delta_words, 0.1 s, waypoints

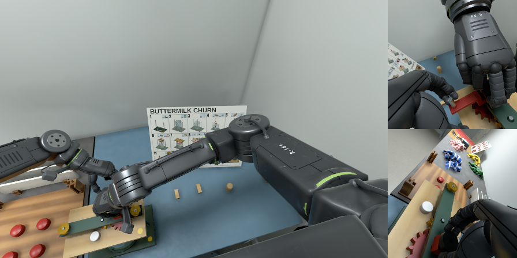R -230 568 138, 1 100 0, -100 1 0, 28, tips 10 18 105, 20 58 106, 5 59 106, -8 34 49, -18 33 45. L -262 565 202, 11 88 -46, -97 0 -24, 39, tips 12 -13 104, 20 -65 106, 5 -65 105, -8 -33 55, -18 -33 50. Base. Camera 809, 0 79 62, 100 0 0

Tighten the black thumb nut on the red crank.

R up 1 away 1 ccw 20 open 6t502495499i500506499m500504499r500500502l500500500 L right 0 tipaway 1 cw 1 open 1t500500500i500500500m500500501r500500499l501500499 B500500500
